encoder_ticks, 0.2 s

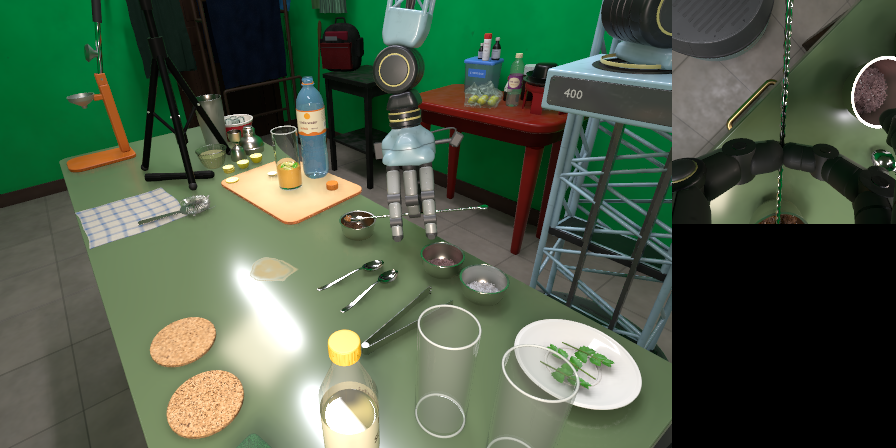R joints 34 37 7 131 27 19 -98, 485 -164 58, 3 23 -97, 72 67 18, 0, tips 0 -12 158, 30 95 176, 0 7 161, -30 95 176. Torso joints 578. Camera 1013 353 475, -47 -72 -51, -82 57 -7
2440,2474,2124,3536,2352,2262,929,0,0,-12,158,30,95,176,0,7,161,-30,95,176,578

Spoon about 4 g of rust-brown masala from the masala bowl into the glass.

2447,2465,2136,3552,2358,2231,922,0,0,0,150,30,95,176,0,-14,145,-30,95,175,578
